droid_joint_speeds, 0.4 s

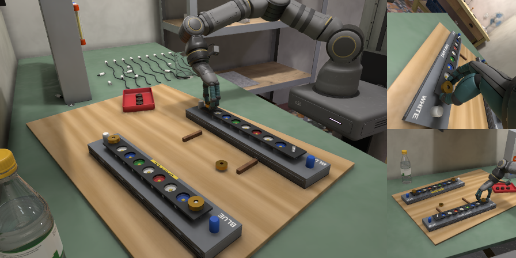R joints 54 61 65 74 -16 72 -87, 526 -43 71, 0 0 -100, 7 100 0, 33, tips 13 16 104, 17 62 106, 3 62 106. Torso joints 462. Base. Camera 911 654 411, -38 -80 -47, -90 44 -3

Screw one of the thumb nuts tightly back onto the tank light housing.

[-0.73, 0.35, -0.10, -1.07, -0.36, 1.17, -1.14, 0.58, 0.000, 0.000, 0.000, 0.000, 0.000, 0.000, 0.000, 0.000, 0.000, 0.000, 0.000, 0.000, 0.000]
